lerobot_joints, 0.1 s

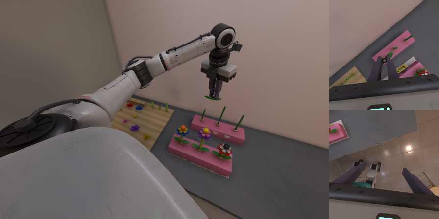R joints -29 130 55 112 129 -92 51, 365 -246 340, 0 0 -100, 0 -100 0, 128. L joints 85 40 -63 77 73 -98 27, 611 286 242, 27 -2 -96, -7 -100 0, 16. Torso joints 388. Base. Head 51 40. Camera 123 66 548, 48 60 -64, 78 -63 0
{"right_j1.pos": -28.8, "right_j2.pos": 130.3, "right_j3.pos": 54.6, "right_j4.pos": 111.5, "right_j5.pos": 128.7, "right_j6.pos": -92.2, "right_j7.pos": 50.6, "right_grip.pos": 100, "left_j1.pos": 85.4, "left_j2.pos": 40.5, "left_j3.pos": -63.4, "left_j4.pos": 76.6, "left_j5.pos": 72.8, "left_j6.pos": -98.2, "left_j7.pos": 27.1, "left_grip.pos": 13, "t1.pos": 388.4, "forward.pos": 0.0, "left.pos": 0.0, "turn_left.pos": 0.0, "pan.pos": 51.1, "tilt.pos": 39.7}

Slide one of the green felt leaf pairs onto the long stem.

{"right_j1.pos": -28.8, "right_j2.pos": 130.3, "right_j3.pos": 54.6, "right_j4.pos": 111.6, "right_j5.pos": 128.7, "right_j6.pos": -92.2, "right_j7.pos": 50.6, "right_grip.pos": 100, "left_j1.pos": 87.4, "left_j2.pos": 33.0, "left_j3.pos": -64.1, "left_j4.pos": 69.4, "left_j5.pos": 71.5, "left_j6.pos": -97.6, "left_j7.pos": 23.5, "left_grip.pos": 11, "t1.pos": 388.5, "forward.pos": 0.0, "left.pos": 0.0, "turn_left.pos": 0.0, "pan.pos": 51.0, "tilt.pos": 39.7}
